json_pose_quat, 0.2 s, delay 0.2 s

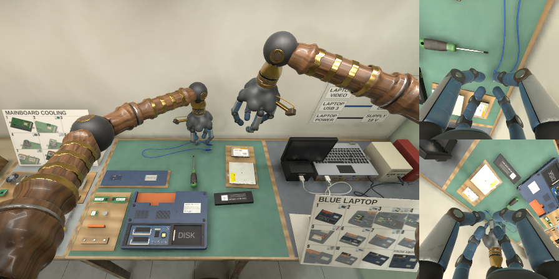R 654 -143 378, 12 12 -99, -1 99 12, 31, tips 0 -25 179, 25 0 179, 0 25 179, -25 0 179. L 803 46 124, -1 -1 -100, 53 85 -2, 30, tips 0 25 179, 25 0 178, 0 -25 179, -25 0 178. Base. Camera 119 -1 863, 68 0 -74, 0 -100 0
{"right": {"position": [0.654, -0.143, 0.378], "rotation": [0.059, -0.001, 0.996, 0.062], "gripper": 0.031, "thumb": [0.000, -0.025, 0.179], "index": [0.025, 0.000, 0.179], "middle": [0.000, 0.025, 0.179], "ring": [-0.025, 0.000, 0.179]}, "left": {"position": [0.803, 0.046, 0.124], "rotation": [0.003, -0.277, -0.961, 0.007], "gripper": 0.030, "thumb": [0.000, 0.025, 0.179], "index": [0.025, 0.000, 0.178], "middle": [0.000, -0.025, 0.179], "ring": [-0.025, 0.000, 0.178]}, "base": [0.000, 0.000, 0.000]}

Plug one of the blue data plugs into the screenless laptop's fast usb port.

{"right": {"position": [0.653, -0.144, 0.377], "gripper": 0.030, "index": [0.025, 0.000, 0.178]}, "left": {"position": [0.825, 0.029, 0.088], "rotation": [-0.001, -0.309, -0.951, -0.002], "gripper": 0.031, "ring": [-0.025, 0.000, 0.179]}}
